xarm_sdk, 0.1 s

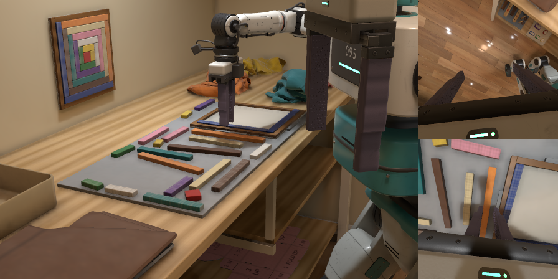R 314 -408 62, 0 1 -100, -60 -80 -1, 27. L 370 450 301, 0 0 -100, 0 -100 0, 128. Base. Camera 620 998 507, -17 -93 -33, -98 19 -2
right.set_servo_cartesian([313.8, -407.9, 61.7, -179.4, 0.3, -36.7])
right.set_gripper_position(177)
left.set_servo_cartesian([369.7, 449.8, 300.7, -180.0, 0.0, 0.0])
left.set_gripper_position(850)
base.move(0.0, 0.0, 0.0)

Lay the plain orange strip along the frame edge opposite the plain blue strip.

right.set_servo_cartesian([316.1, -405.0, 60.9, -180.1, 0.1, -36.9])
left.set_servo_cartesian([369.2, 449.9, 301.1, -180.0, 0.0, 0.0])
base.move(-0.1, 0.0, 0.0)
